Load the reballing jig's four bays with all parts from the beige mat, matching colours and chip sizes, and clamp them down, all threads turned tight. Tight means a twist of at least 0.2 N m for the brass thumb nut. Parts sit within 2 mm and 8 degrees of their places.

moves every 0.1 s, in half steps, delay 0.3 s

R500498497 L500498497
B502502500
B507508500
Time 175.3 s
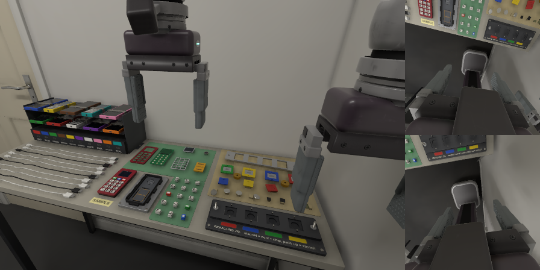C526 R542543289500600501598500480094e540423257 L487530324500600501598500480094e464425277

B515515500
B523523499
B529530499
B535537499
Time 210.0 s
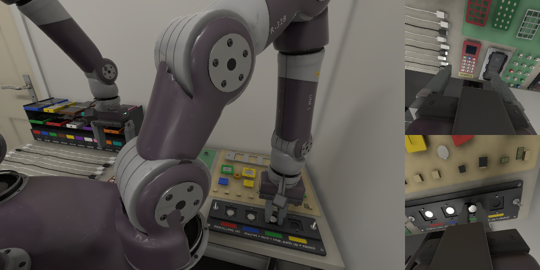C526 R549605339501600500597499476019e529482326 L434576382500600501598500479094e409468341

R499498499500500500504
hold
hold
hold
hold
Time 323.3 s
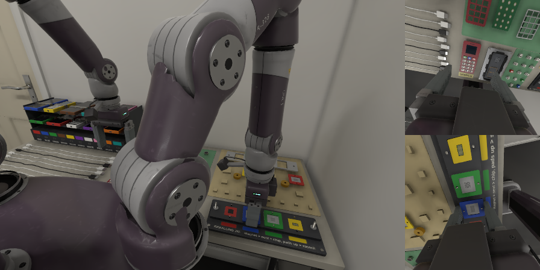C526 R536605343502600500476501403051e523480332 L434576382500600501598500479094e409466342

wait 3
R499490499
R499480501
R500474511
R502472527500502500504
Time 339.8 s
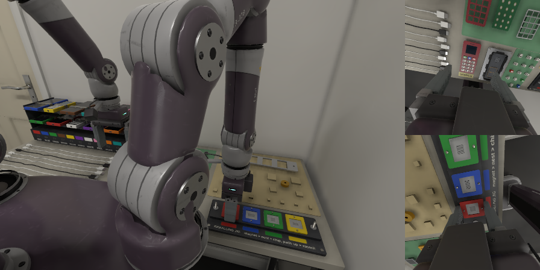C526 R522605346501600501477501403051e513480335 L434576382500600501598500479094e410466343

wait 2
R500488500
R500474503500498500500
R505462513500492500500
R514460526500482500471
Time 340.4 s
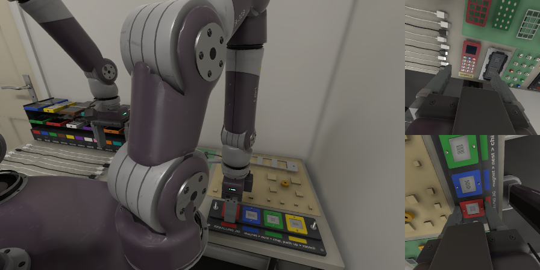C526 R522605346501600501477501403055e513480335 L434576382500600501598500479094e410466343

R527472547500468500500
R539486564500456500500
R549496582500446500500
R555498593500438500500
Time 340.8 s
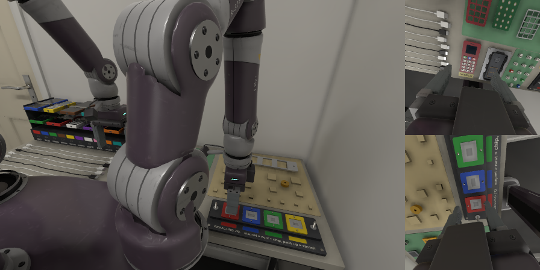C526 R523598349501600501483501401044e510475331 L433576382500600501598500479094e410466343

R560500603500432500500
R563500609503428500500
R563500611503426500500
R561498610501426499500
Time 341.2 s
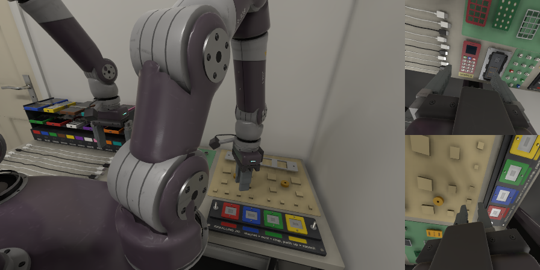C526 R533597366501600500521500402026e514479338 L434576382500600501598500479094e410466343

R558498604501430499500
R557498597503436500500
R549500585503444500500
R542502570501452499500
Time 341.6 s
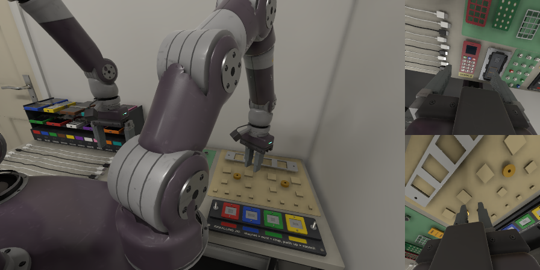C526 R546597389500600500568500426026e520489349 L434576382500600501598500479094e410466343

R528512549503466497500
R518522531504480498500
R508524515503490500500
R502520504
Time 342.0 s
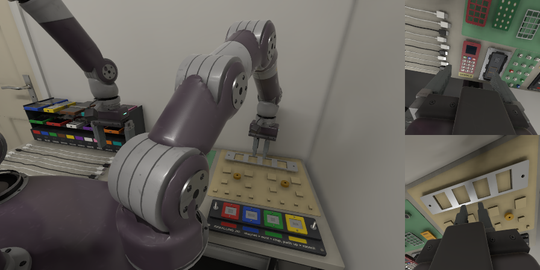C526 R557597407500600500592500461026e525503358 L434576382500600501598500479094e409466343

R499510499
hold
hold
hold
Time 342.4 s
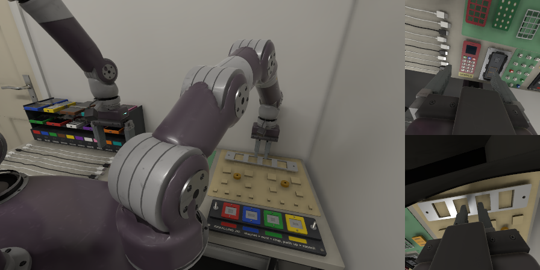C526 R560602412500600501595500470026e527509361 L434576382500600501598500479094e409466343

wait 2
R497502497
R497506497
R497512497
R497514497
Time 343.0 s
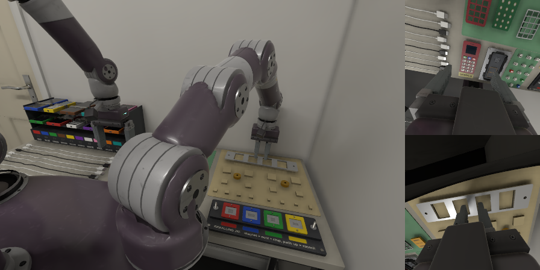C526 R560602412500600501595500470026e527509361 L434576382500600501598500479094e410466343

R499512499
R499508499
R499504499
hold
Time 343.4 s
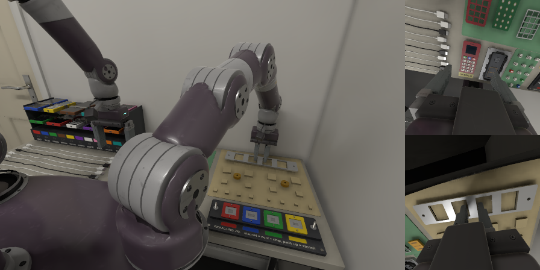C526 R559605411500600501595500470026e528511361 L434576382500600501598500479094e410466343

hold
R499498499499500499485
hold
hold
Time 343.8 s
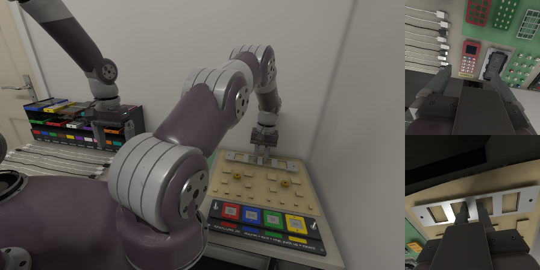C526 R560606411500600501595500470026e528512362 L434576382500600501598500479094e410466343

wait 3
R499486499
R497472494
R494454483
R489444465
